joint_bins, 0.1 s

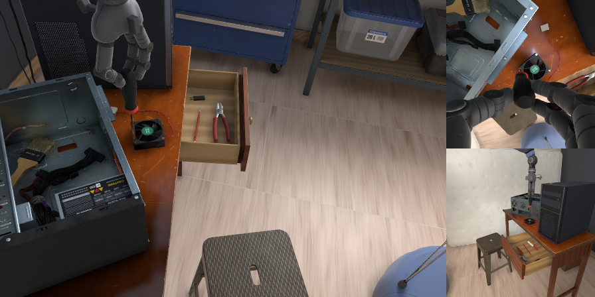R joints 117 56 -136 59 -80 25 -117, 786 -801 919, -3 1 -100, -90 -44 2, 22, tips 0 -20 174, 15 24 176, -15 25 177. Torso joints 601. Camera 1034 -144 1470, -42 -51 -75, -82 56 8

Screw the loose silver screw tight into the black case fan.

130 128 125 130 130 128 165 12 128 128 128 128 128 128 128 128 128 128
